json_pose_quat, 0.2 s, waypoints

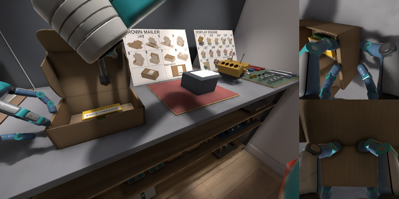R 520 -136 222, 96 -25 -16, 29 66 69, 44, tips 0 -28 123, 29 0 123, 0 29 123, -29 0 123. L 453 45 69, -14 -58 -80, -55 72 -43, 50, tips 0 32 123, 32 0 123, 0 -32 123, -32 0 123. Base. Head -35 31. Camera 149 -52 247, 69 -49 -52, -58 -81 0
{"right": {"position": [0.520, -0.136, 0.222], "rotation": [0.624, 0.376, 0.664, 0.168], "gripper": 0.044, "thumb": [0.000, -0.028, 0.123], "index": [0.029, 0.000, 0.123], "middle": [0.000, 0.029, 0.123], "ring": [-0.029, 0.000, 0.123]}, "left": {"position": [0.453, 0.045, 0.069], "rotation": [0.153, 0.256, -0.913, 0.277], "gripper": 0.050, "thumb": [0.000, 0.032, 0.123], "index": [0.032, 0.000, 0.123], "middle": [0.000, -0.032, 0.123], "ring": [-0.032, 0.000, 0.123]}, "base": [0.000, 0.000, 0.000], "head": [-0.619, 0.550]}

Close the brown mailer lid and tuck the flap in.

{"right": {"position": [0.518, -0.135, 0.219], "rotation": [0.674, 0.351, 0.625, 0.179], "gripper": 0.042, "index": [0.023, 0.000, 0.122], "middle": [0.000, 0.028, 0.123], "ring": [-0.028, 0.000, 0.123]}, "left": {"position": [0.452, 0.046, 0.061], "rotation": [0.148, 0.256, -0.916, 0.270], "gripper": 0.051, "index": [0.025, 0.000, 0.122], "ring": [-0.031, 0.000, 0.123]}, "base": [0.000, 0.000, 0.001], "head": [-0.616, 0.550]}
